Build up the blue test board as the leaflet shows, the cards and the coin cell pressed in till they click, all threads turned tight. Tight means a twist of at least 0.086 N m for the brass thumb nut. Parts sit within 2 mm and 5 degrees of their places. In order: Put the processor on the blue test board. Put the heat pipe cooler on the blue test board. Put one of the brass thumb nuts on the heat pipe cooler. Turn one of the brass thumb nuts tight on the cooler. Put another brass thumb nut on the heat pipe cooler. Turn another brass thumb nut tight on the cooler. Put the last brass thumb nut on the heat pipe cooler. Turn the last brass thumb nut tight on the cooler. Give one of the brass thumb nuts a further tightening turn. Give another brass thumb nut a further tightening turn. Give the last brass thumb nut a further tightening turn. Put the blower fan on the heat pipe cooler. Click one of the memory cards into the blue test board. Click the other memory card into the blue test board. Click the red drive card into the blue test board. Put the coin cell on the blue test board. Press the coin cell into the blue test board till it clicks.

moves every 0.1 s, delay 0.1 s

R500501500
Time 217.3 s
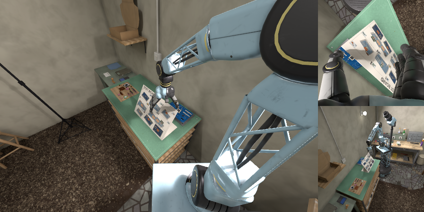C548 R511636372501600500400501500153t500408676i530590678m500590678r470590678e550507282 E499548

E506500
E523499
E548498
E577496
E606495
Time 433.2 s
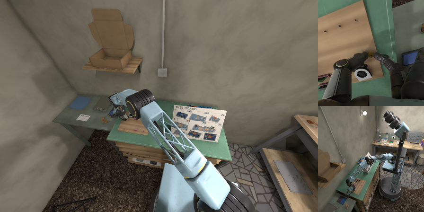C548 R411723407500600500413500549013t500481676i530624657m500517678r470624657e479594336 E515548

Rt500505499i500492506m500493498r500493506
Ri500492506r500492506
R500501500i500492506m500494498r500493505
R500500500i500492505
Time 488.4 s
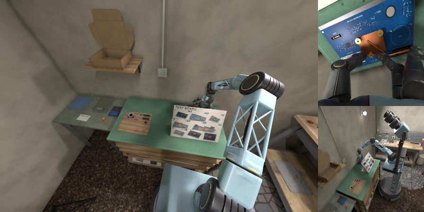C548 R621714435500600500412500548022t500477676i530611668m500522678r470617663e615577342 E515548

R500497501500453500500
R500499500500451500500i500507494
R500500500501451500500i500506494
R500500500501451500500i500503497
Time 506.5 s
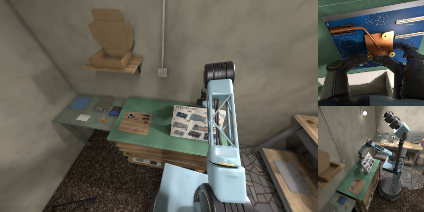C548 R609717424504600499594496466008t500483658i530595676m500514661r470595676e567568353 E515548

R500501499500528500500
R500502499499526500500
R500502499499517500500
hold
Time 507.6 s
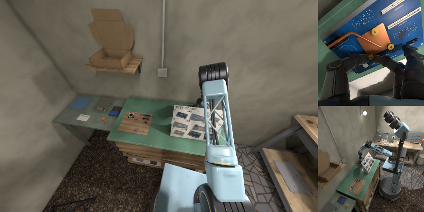C548 R609717424503600497574496433008t500482658i530595676m500514661r470595676e562570354 E515548

Rm500501500
Rt500499500
R500501500t500499500m500502500
Rt500498500m500502500
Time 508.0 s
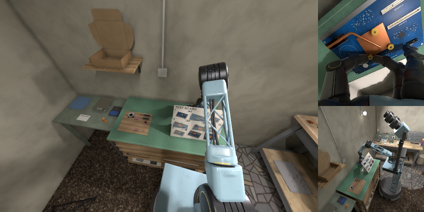C548 R609718424503600497574496433009t500482658i530595676m500514660r470595676e562570354 E515548

Rt500494500i500502499m500506500r500502499
Rt500494500i500516492r500515492
Rt500498500i500517491r500519489
Ri500516490m500501500r500518488
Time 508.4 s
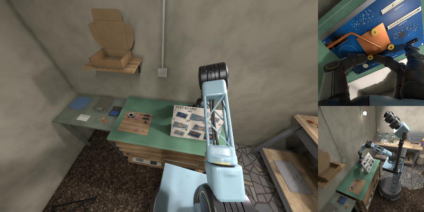C548 R609718424503600497574496433020t500477658i530604672m500519660r470604672e562570354 E515548

R501496500500499500500i500512491r500515489
R501491500500496500500t500501500i500512491r500511491
R503486499500489500500t500501500i500509492r500507494
R505484499500480500500i500506495r500504497
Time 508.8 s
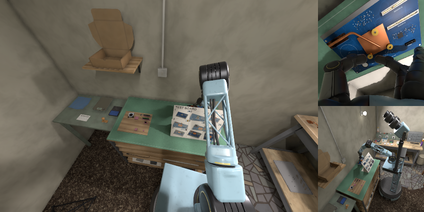C548 R609716424503600497577496436019t500477658i530620661m500520660r470622659e562569354 E515548

R509485499500469500500
R510486499501458500500
R513490498501451500500
R513492498500448500500
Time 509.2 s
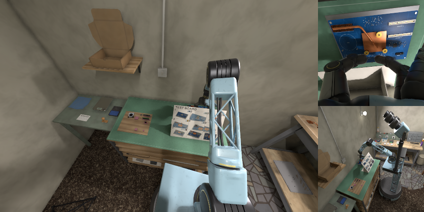C548 R612710423504600499598496479019t500478658i530625657m500520660r470625657e568563350 E515548

R513496498500448500500e537491488
R513498499500449500500
R514500498500449501500
R513503498500449501500
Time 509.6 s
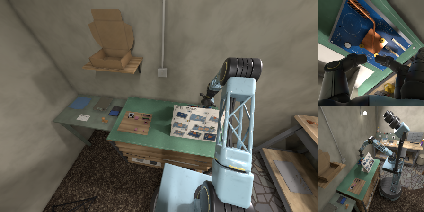C548 R618708423505600502587495549019t500478658i530625657m500520660r470625657e581559345 E515548

R512505498501453501500
R510506498501461500500
R507507499500471500500
R505508500500479500500
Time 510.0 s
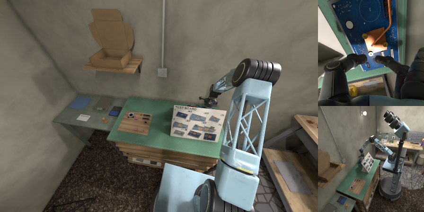C548 R622710422502600504542495591019t500478658i530625657m500520660r470625657e595560341 E515548

R504509500500486501500
R503508499500492501500
R501507499500496500500
hold
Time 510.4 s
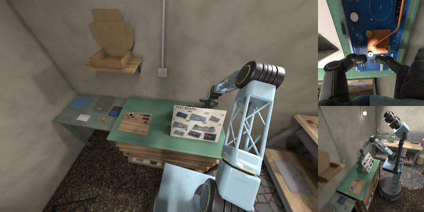C548 R623714422501600504525496597019t500478658i530625657m500520660r470625657e601563341 E515548

hold
hold
hold
hold
R500503500
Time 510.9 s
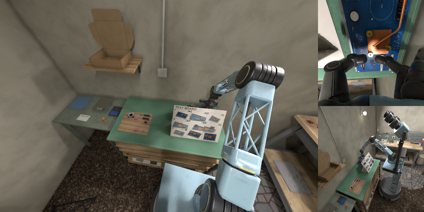C548 R623714422501600504524496597019t500478658i530625657m500520660r470625657e601563341 E515548

R500505500
R500507500
R500506500
R500505500
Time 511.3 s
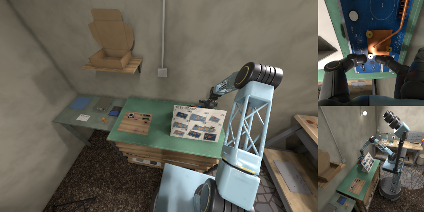C548 R623716422501600504525496597019t500478658i530625657m500520660r470625657e601564342 E515548

R500504500
hold
hold
Rt500502500m500498500
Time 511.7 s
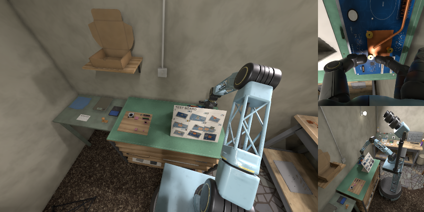C548 R623718422501600504525496597019t500478658i530625657m500520660r470625657e601565342 E515548

Rt500505500m500494500
hold
Rt500504500m500494500
Rt500504500m500494500
Rt500500499m500496498
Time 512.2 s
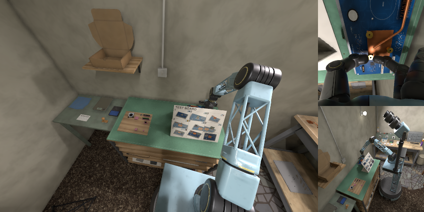C548 R623718422501600504525496597009t500482658i530625657m500515661r470625657e601565342 E515548

Rt500505496i500497503m500489493r500497503
Rt500504496i500494505m500490493r500494505
Rt500506497i500494505m500491495r500494505
Ri500495504m500490495r500496503
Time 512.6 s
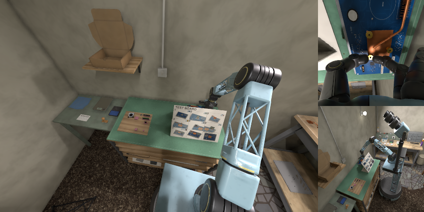C548 R623718422501600504524496597008t500482658i530622660m500513660r470621660e601565342 E515548

Ri500494504
Rt500507496i500494504m500489494r500501499
Ri500494504m500488493
Rt500508496i500494504m500487493r500502498
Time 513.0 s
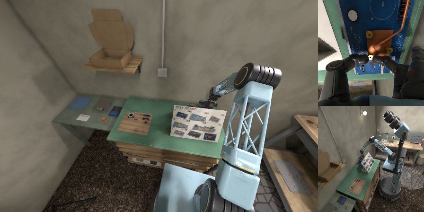C548 R623718422501600504524496597008t500482658i530614665m500514660r470613667e601565342 E515548

hold
Rt500509495i500495503m500486492r500502498
R500500500500502500500
R500500500500505500500i500496502m500484491r500504497
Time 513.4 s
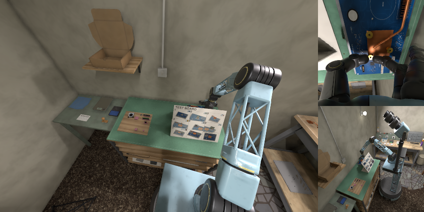C548 R623718422501600504524496597008t500482658i530608669m500514661r470609669e601565342 E515548

R500500500500510500500
R500500500500514500500t500510494i500496502m500483490r500504497
R500500500500520500500
R500500500500526500500t500511493i500496502m500481489r500503498
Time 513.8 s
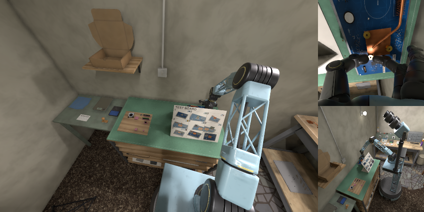C548 R623718422502600504536496593008t500482658i530604671m500514661r470609670e599565343 E515548

R500500500500532500500
R500500500500535500500t500512493i500497502m500480488r500502499
R500501500500536500500i500497502
R500501500500536499500t500513492i500497502m500479487r500499501
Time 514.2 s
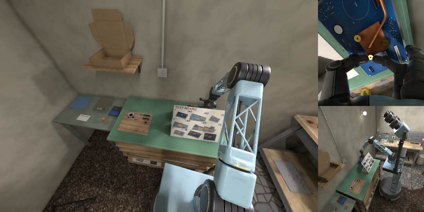C548 R624718422503600503571496570008t500482658i530600673m500514661r470610669e592565346 E515548

R500501500500536499500i500496502
R500501500499536500500
R500501500500536500500
R500501500500536500500
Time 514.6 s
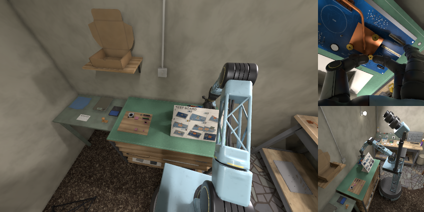C548 R624718422504600501596496527008t500482658i530596676m500514661r470608670e584566349 E515548

R500501500500536499500
R500501500499536499500
R500501500499535499500
R500501500500532500500
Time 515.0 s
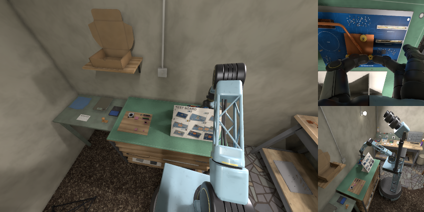C548 R624718422504600499597496477008t500482658i530596676m500514661r470607671e576569352 E515548

R500501499500523500500
R500501499500511500500
hold
hold
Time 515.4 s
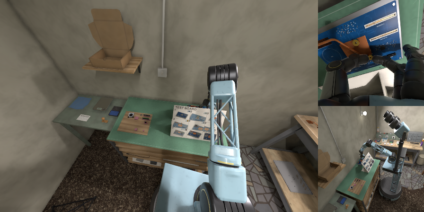C548 R624718422504600498585496447008t500482658i530596676m500513660r470607671e572571354 E515548

hold
hold
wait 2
R500501499500511500500
R500501499500522500500
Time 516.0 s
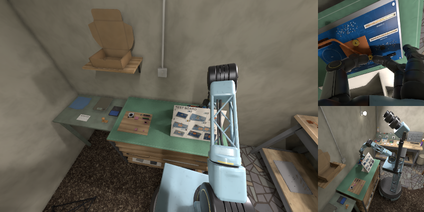C548 R624718422504600498584496446008t500482658i530596676m500513661r470607671e572570354 E515548

R500501499499528500500
R500501499499526500500
R500501500500517500500
hold
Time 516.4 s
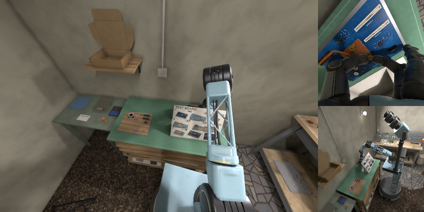C548 R624717421502600496560496420008t500482658i530596676m500514661r470607671e568573355 E515548

hold
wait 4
Rt500507496m500489494r500501500
Rt500499500m500499500
Rm500501500
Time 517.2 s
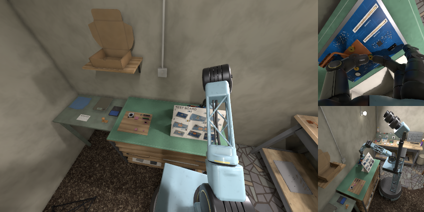C548 R624717422502600497558496419008t500482658i530596676m500514661r470607671e568573355 E515548

Rt500499500r500500501
Rt500498500m500502500r500498502
Rr500499501
Rt500495500i500502499m500506500r500501499
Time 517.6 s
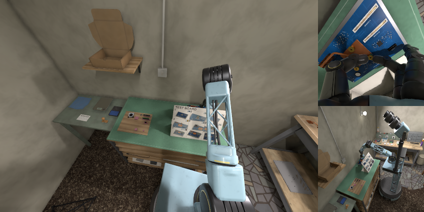C548 R623718421502600497558496419011t500481658i530596676m500515660r470607671e568573355 E515548

Rt500497500i500515492m500506500r500510493
Ri500517491m500504500r500507495
Ri500516490m500501500r500514489
R500498500500497500500i500514490r500510492
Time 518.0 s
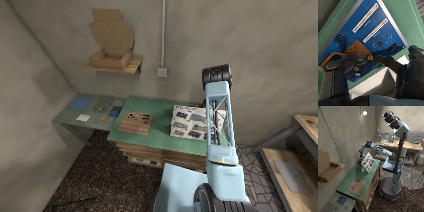C548 R623718421502600497558496419019t500478658i530610668m500520661r470613667e568573355 E515548

R500495500500491500500i500511491r500508493
R500493500500484500500t500501500i500508493r500505495
R500493500500476500500
R500494500500467500500i500503497r500505496
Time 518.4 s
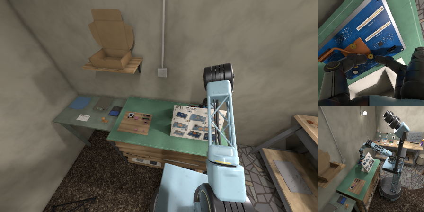C548 R623716422503600497570496429019t500478658i530620661m500520661r470620661e569571355 E515548

R500493501500456500500r500505496
R500493501500449500500i500503497
R500494501500447500500i500503497r500503497e528487487
R500495502501447500500i500503497e530488487
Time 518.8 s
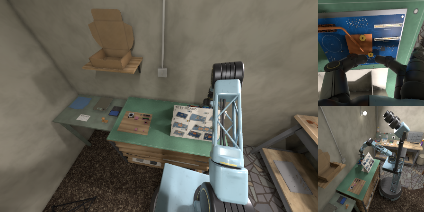C548 R623713422505600499599495484019t500478658i530619662m500520661r470624658e575567351 E515548

R500496502501447501500i500506494
R500496501500447501500i500507494
R500496501500447500500
R500497501500447500500i500505496
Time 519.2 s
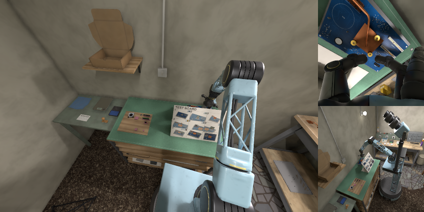C548 R623712423504600502583495555019t500478658i530621661m500520661r470625657e586563346 E515548

R500497502500448501500i500502498
R500497502500448501500i500501499
R500497502500447501500
R500497501501447501500
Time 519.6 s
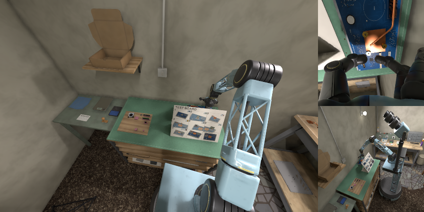C548 R623711424502600504524496597019t500478658i530624657m500520661r470625657e598562341 E515548

R500498502501447501500
R501498502500448500500
R500498502500449500500
R500498503500449500500
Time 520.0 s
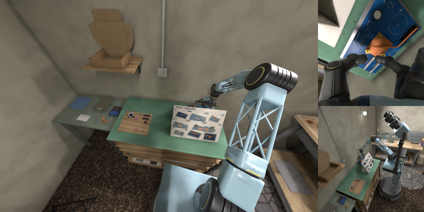C548 R623710424499600504452496587019t500478658i530625657m500520661r470625657e610564337 E515548

R500498502501450501500
R499499502500450501500
R499498503500450501500
R499499503500449500500
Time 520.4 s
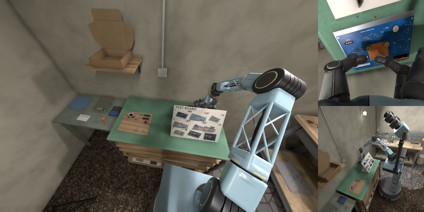C548 R623709425496600501406496534019t500478658i530625657m500520661r470625657e620568334 E515548

R500499503501449500500
R500499503501450500500
R500499503500450500500
R499499503500450500500e516517497
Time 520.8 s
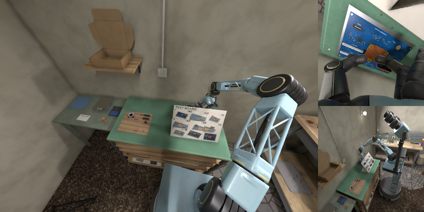C548 R623708427496600499407496465019t500478658i530625657m500520661r470625657e627574332 E515548

R498499503500450501500
R499499504501451501500
R499500504501452500500
R498500505501452500500
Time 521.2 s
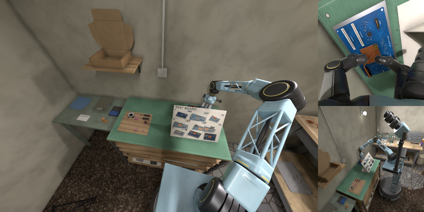C548 R622708428498600496452495413019t500478658i530625657m500520661r470625657e633581331 E515548

R498501508500460500500
R498504513500472500500
R496509515500484500500
R496512513
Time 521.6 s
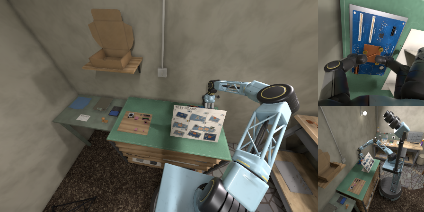C548 R621709432500600495500495400019t500478658i530625657m500520661r470625657e634587333 E515548

R498513508
R500511504
R500507501
R500503500
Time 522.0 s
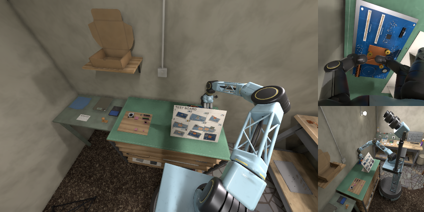C548 R621714435500600495503495400019t500478658i530625657m500520661r470625657e633592336 E515548

hold
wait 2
R500503500
R500506501
R500508501
